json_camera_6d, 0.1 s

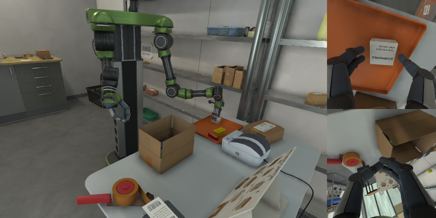R -192 49 918, 53 83 16, 68 -54 50, 0, tips 0 -4 144, 12 3 146, -12 6 146. L 431 64 1489, -4 92 39, 60 -29 74, 75, tips 0 46 145, 12 -46 147, -12 -46 146. Base. Camera 666, 4 -92 -39
{"right": {"position": [-0.192, 0.049, 0.918], "rotation": [-0.506, 0.159, 0.848, 0.676, -0.537, 0.504], "gripper": 0.000, "thumb": [0.000, -0.004, 0.144], "index": [0.012, 0.003, 0.146], "middle": [-0.012, 0.006, 0.146]}, "left": {"position": [0.431, 0.064, 1.489], "rotation": [-0.797, -0.266, 0.542, 0.602, -0.290, 0.744], "gripper": 0.075, "thumb": [0.000, 0.046, 0.145], "index": [0.012, -0.046, 0.147], "middle": [-0.012, -0.046, 0.146]}, "base": [0.000, 0.000, 0.000]}

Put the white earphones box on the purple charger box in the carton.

{"right": {"position": [-0.192, 0.049, 0.918], "rotation": [-0.506, 0.159, 0.848, 0.676, -0.537, 0.504], "gripper": 0.000, "thumb": [0.000, -0.003, 0.144], "index": [0.012, 0.002, 0.145], "middle": [-0.012, 0.006, 0.146]}, "left": {"position": [0.431, 0.078, 1.495], "rotation": [-0.797, -0.265, 0.543, 0.603, -0.290, 0.743], "gripper": 0.076, "thumb": [0.000, 0.047, 0.145], "index": [0.012, -0.046, 0.147], "middle": [-0.012, -0.046, 0.146]}, "base": [0.000, 0.000, 0.000]}
